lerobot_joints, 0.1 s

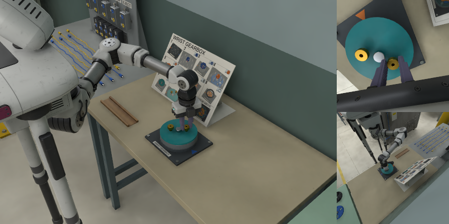R joints -36 103 90 113 78 85 -151, 661 -165 87, 0 0 -100, 96 -27 0, 24. Torso joints 625. Base. Camera -62 -958 998, 49 62 -62, 78 -63 -2
{"j1.pos": -35.8, "j2.pos": 102.8, "j3.pos": 90.1, "j4.pos": 113.1, "j5.pos": 78.2, "j6.pos": 85.0, "j7.pos": -150.9, "grip.pos": 22, "t1.pos": 625.0, "forward.pos": 0.0, "left.pos": 0.0, "turn_left.pos": 0.0}

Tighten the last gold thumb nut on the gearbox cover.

{"j1.pos": -35.6, "j2.pos": 100.4, "j3.pos": 88.6, "j4.pos": 113.0, "j5.pos": 79.9, "j6.pos": 87.3, "j7.pos": -121.9, "grip.pos": 0, "t1.pos": 626.1, "forward.pos": 0.0, "left.pos": -0.1, "turn_left.pos": 0.0}
